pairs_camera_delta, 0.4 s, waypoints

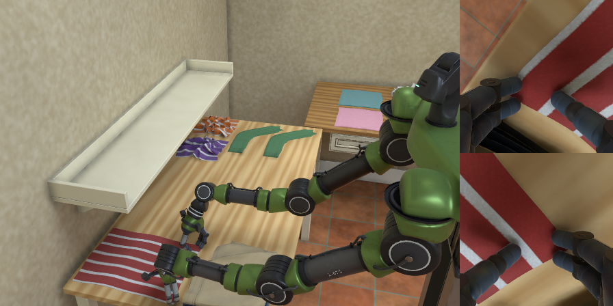R -136 358 1683, 2 86 51, 78 -33 54, 29, tips 0 -23 145, 12 23 146, -12 23 146. L -201 476 1487, 2 86 51, -33 -47 82, 28, tips 0 23 145, 12 -22 146, -12 -22 146. Base. Camera 1182, -2 -86 -51

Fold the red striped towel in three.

R: position x=-3 y=+5 z=+0 rotation rx=+0.0 ry=+0.0 rz=-0.1 grip=-29 thumb thumb_x=+0 thumb_y=+27 thumb_z=-11 index index_x=+0 index_y=-22 index_z=-7 middle middle_x=+0 middle_y=-22 middle_z=-7 | L: position x=-2 y=+1 z=+5 rotation rx=+0.0 ry=+0.0 rz=-0.1 grip=-28 thumb thumb_x=+0 thumb_y=-27 thumb_z=-11 index index_x=+0 index_y=+22 index_z=-7 middle middle_x=+0 middle_y=+22 middle_z=-7 | base forward=+0 left=+0 turn_left=+0.0
